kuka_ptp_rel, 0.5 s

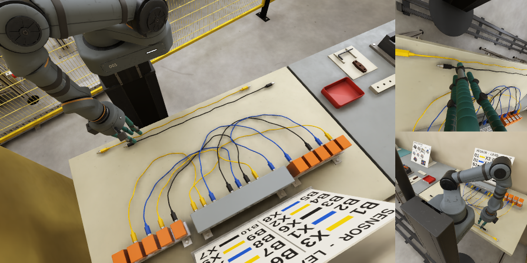R joints -45 114 59 127 32 11 14, 269 -71 913, 1 25 -97, -85 50 13, 30. Torso joints 937. Base. Camera 730 12 1683, -42 17 -89, 44 90 -4

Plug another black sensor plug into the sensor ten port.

PTP_REL {A1 2.51, A2 -1.88, A3 6.43, A4 -5.88, A5 -0.50, A6 -0.46, A7 -0.30}
